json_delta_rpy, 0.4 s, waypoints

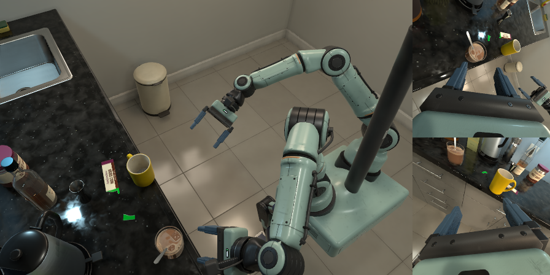R 245 374 108, -22 87 -43, 77 43 47, 94. L -96 583 196, 63 34 -69, 75 -48 45, 61. Camera -287 695 910, 52 -32 -79, -53 -85 0

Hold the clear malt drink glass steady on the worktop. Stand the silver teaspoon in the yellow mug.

{"right": {"position": {"x": -83.4, "y": 84.9, "z": -18.9}, "rotation": {"roll": 6.5, "pitch": 7.3, "yaw": -1.6}}, "left": {"position": {"x": -5.1, "y": 34.1, "z": -18.0}, "rotation": {"roll": -1.9, "pitch": -5.6, "yaw": 5.2}, "grip": 0.55}}
